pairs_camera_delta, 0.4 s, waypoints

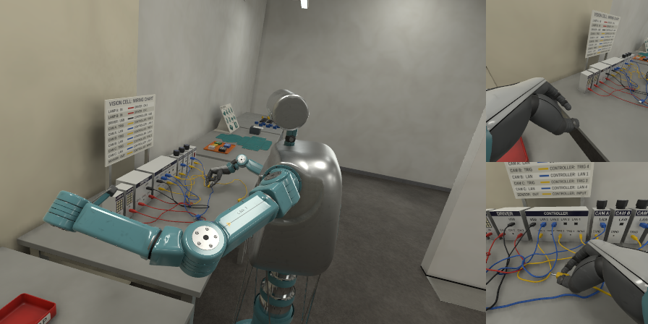R -180 124 1572, -41 84 -35, -88 -27 38, 0, tips 16 38 124, 17 58 125, 7 45 63. L -384 171 792, 25 57 78, 83 28 -48, 12, tips 15 -28 125, 15 -66 125, 6 -43 74. Base. Camera 694, 14 -94 -31

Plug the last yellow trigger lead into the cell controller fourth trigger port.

R: position x=-89 y=-47 z=+20 rotation rx=-4.5 ry=+22.4 rz=+7.7 thumb thumb_x=+3 thumb_y=+33 thumb_z=-17 index index_x=+5 index_y=-31 index_z=-17 middle middle_x=+0 middle_y=+0 middle_z=+0 | L: grip=+1 thumb thumb_x=+0 thumb_y=+0 thumb_z=+0 index index_x=+0 index_y=+0 index_z=+0 middle middle_x=+0 middle_y=+0 middle_z=+0
